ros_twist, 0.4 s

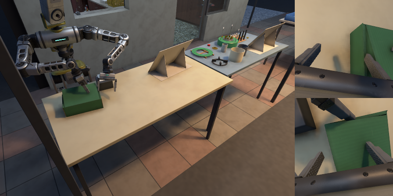R 434 64 116, 13 27 -95, 99 -11 10, 106. L 491 193 89, 52 -33 -78, -29 -94 20, 110. Base. Camera 1600 -56 881, -69 37 -62, 48 88 -1

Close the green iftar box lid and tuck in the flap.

right_twist: {linear: {x: -0.014, y: 0.001, z: -0.041}, angular: {x: 0.00, y: 0.03, z: 0.00}}
right_gripper: {position: 0.105}
left_twist: {linear: {x: 0.000, y: 0.000, z: 0.000}, angular: {x: 0.00, y: 0.00, z: 0.00}}
left_gripper: {position: 0.110}
cmd_vel: {linear: {x: 0.000, y: 0.000}, angular: {z: 0.000}}
